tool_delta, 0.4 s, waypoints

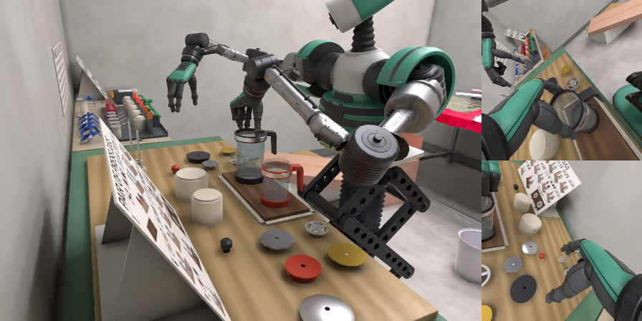R -178 243 1132, 0 100 0, -45 0 -89, 96, tips 15 -9 124, 24 103 125, 6 103 125, -10 41 66, -21 39 60. L 32 286 972, 2 100 0, 37 0 -93, 88, tips 14 5 125, 24 -99 126, 6 -98 125, -10 -43 56, -22 -42 51. Base. Camera 466, 0 36 93, 100 -1 0

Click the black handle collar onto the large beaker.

R500500500t500499500i500501500m500500500r500500500l500500500 L500501526500500500485t502456500i499520503m501526498r500500500l501501500 B500500500
